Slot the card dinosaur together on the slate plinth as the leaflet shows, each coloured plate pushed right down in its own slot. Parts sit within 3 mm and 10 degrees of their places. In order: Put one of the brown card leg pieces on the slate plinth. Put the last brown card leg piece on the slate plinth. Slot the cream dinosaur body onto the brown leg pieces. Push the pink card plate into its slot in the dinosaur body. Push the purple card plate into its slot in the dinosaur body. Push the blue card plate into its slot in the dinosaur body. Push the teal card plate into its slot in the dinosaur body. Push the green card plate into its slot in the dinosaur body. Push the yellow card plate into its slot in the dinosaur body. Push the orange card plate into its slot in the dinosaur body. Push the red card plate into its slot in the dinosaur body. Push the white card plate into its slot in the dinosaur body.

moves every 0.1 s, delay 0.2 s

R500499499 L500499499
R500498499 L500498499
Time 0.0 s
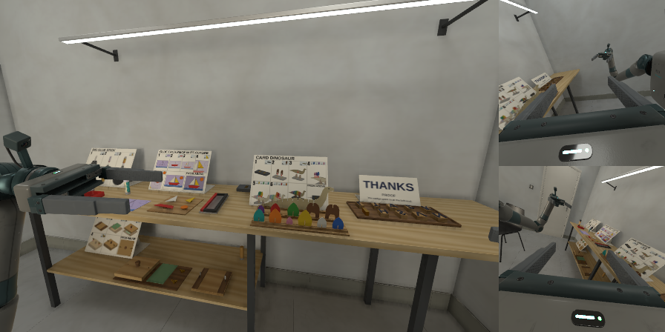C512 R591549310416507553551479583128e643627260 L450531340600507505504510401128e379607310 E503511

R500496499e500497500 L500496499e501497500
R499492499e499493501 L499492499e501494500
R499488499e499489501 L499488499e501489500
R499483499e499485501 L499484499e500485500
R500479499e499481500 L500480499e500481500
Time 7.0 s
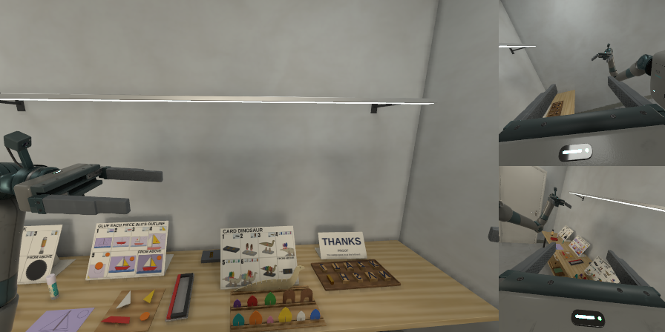C512 R591549310416507553551479583128e646627261 L450531340600507505504510401128e380607306 E503511

B548557443
B548558443
B548558444
B547557444
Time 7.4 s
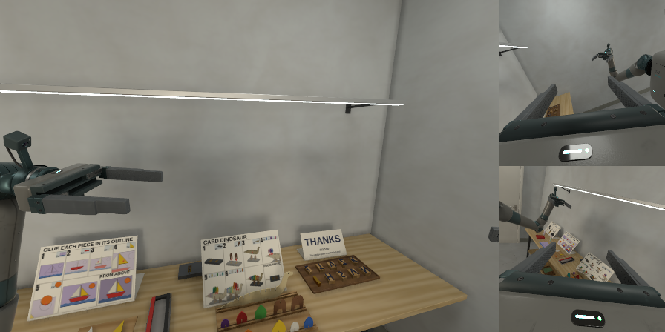C512 R591548310416507553551479583128e646627261 L450531340600507505504510401128e380607306 E503511

B546556445
B544554447
B543552449
B541549452
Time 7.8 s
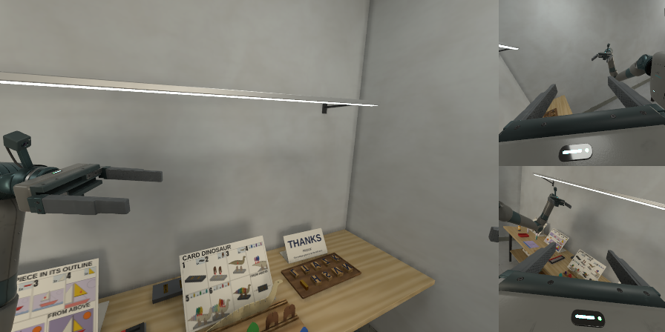C512 R591548309416507553551479583128e646627261 L450531340600507505504510401128e380607305 E503511

B538547455
B535544458
B532540461
B529536465
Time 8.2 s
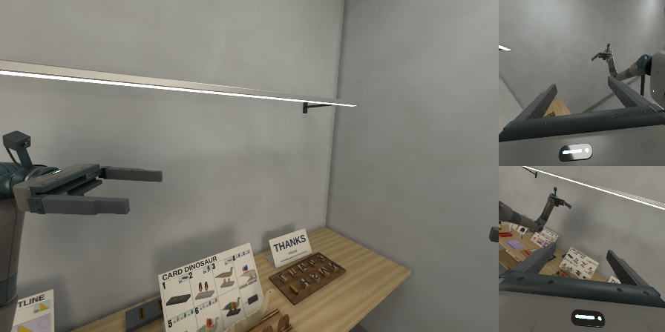C512 R591549309416507553551479583128e645627260 L450531340600507505504510401128e380606306 E503511

B525532469
B521527474
B517522479
B513517483
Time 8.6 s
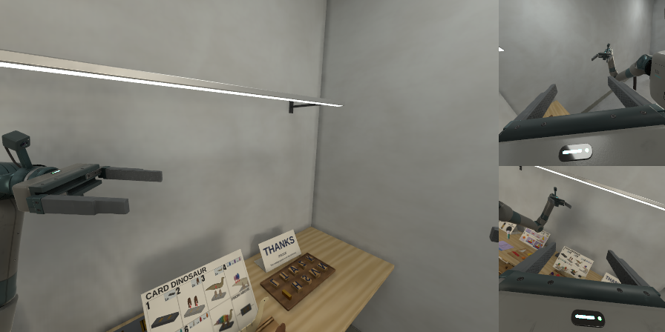C512 R591548309416507553551479583128e645627260 L450531339600507505504510401128e379606307 E503511

B509512488
B505507494
hold
hold
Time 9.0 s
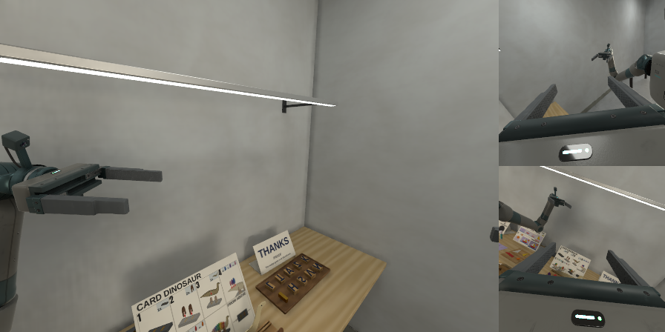C512 R591548309416507553551479583128e644627259 L450531339600507505504510401128e379606309 E503511

hold
hold
hold
hold
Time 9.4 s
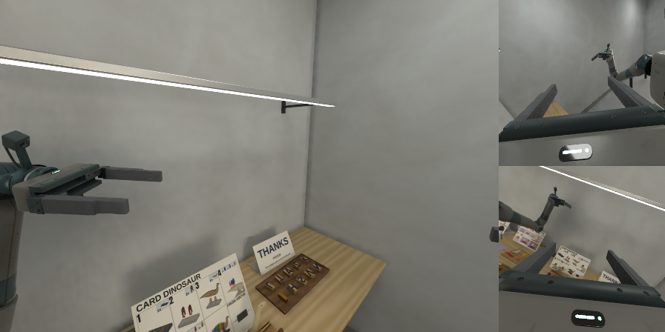C512 R591549309416507553551479583128e643627260 L450531339600507505504510401128e378607310 E503511

hold
hold
hold
L503502502499500501493
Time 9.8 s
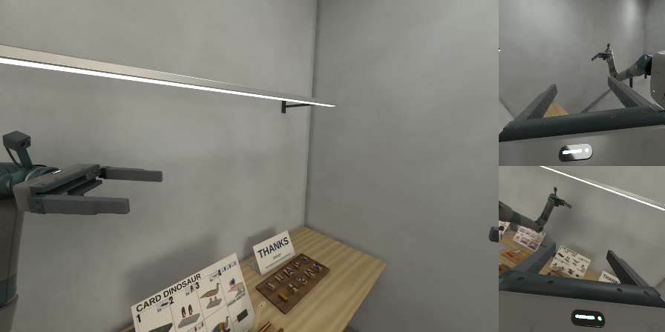C512 R591549309416507553551479583128e644627260 L450531340600507505504510401128e378607310 E503511

L508505507497500501487
L516510514494499503500
L524516520491499504493
L534524528488498506500
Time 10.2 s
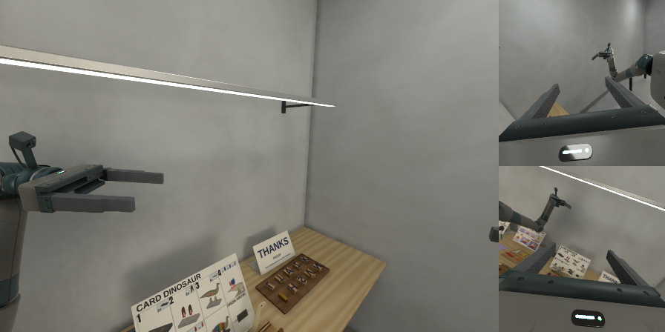C512 R591548309416507553551479583128e644627260 L451532341600508505504508400115e379606311 E503511

L543532534485497508494
L550540537483496510500
L553546538483495511493
L554551536483495512500e527503515
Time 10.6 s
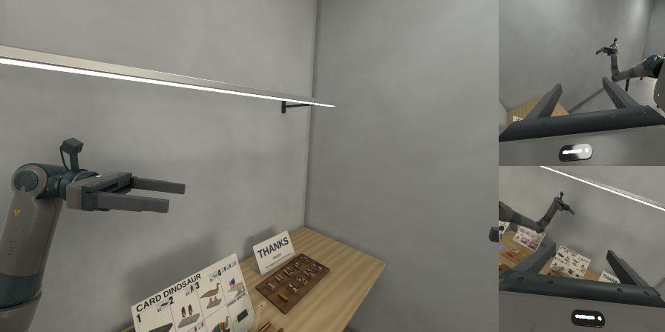C512 R591549309416507553551479583128e643627260 L462540351599515505506494400102e382606313 E503511

L553555534484494513493e528504515
L552559530485494514500e529505514
L550563528486494515494e529505513
L548566525487493516500
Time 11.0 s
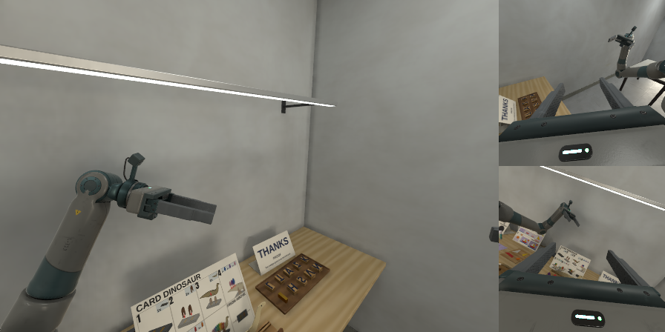C512 R591549309416507553551479583128e643627260 L480556363595529506513477404088e390607318 E503511

L545568522488493516493
L541571518489493517500
L538573516490493517493
L534574513491493518500
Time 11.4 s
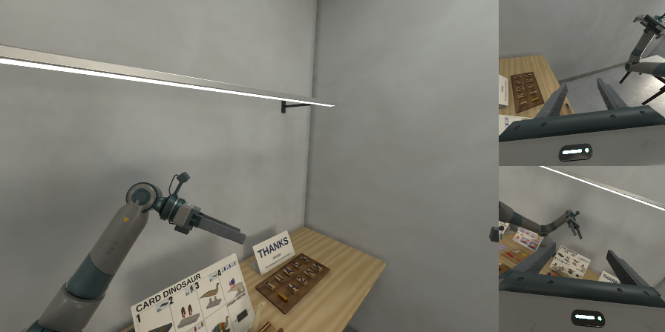C512 R591549309416507553551479583128e643627260 L495578371589546506524466409075e399609322 E503511

L531575511493492518494e527510505
L526576509494492519500
L522577507495493519493
L517577506497493519500
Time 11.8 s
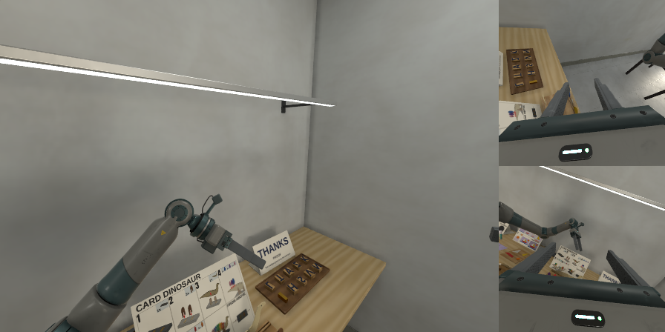C512 R591549309416507553551479583128e643627260 L507602376578563507537462415062e406611324 E503511

L512577505498493519494
L507577504499493519500
L503575503500494519493e520514498
L498574503502494519500e518515497
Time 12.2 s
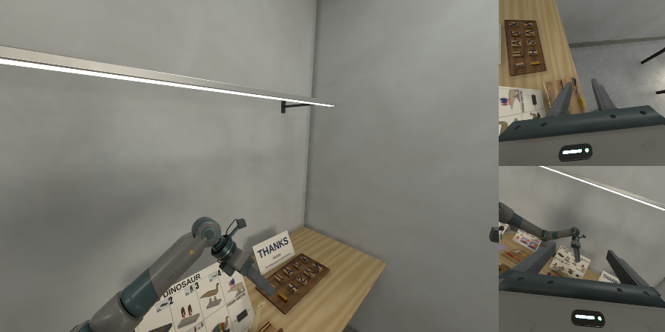C512 R591549309416507553551479583128e643627260 L513627378562578509551468420049e413615324 E503511

L494572503503495519493e517515496
L489568503504495519500
L486563503505496518494
L485553503505497516500
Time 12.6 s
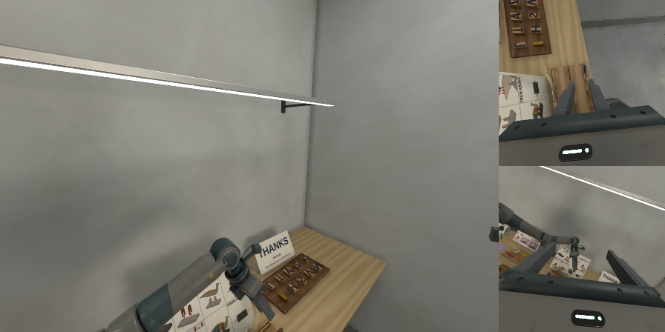C512 R591548309416507553551479583128e643627260 L513651380544589513561481423035e418619323 E503511

L486543503505498513493
L488530502504498509500
L491520501503499506500
L494511500
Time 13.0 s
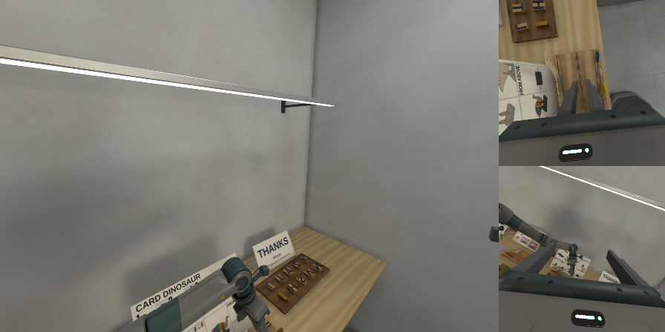C512 R591548309416507553551479583128e643627260 L509668381527594519566496425022e421623322 E503511

hold
L498501500500500501500
hold
L499499499
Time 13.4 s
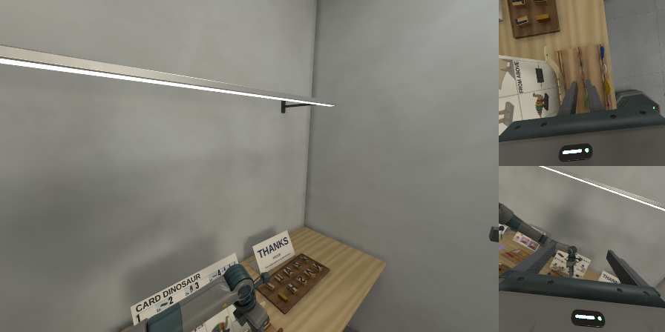C512 R591549309416507553551479583128e643627260 L507673381524595521567500425022e421624321 E503511

hold
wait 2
L498498498
hold
L498498498
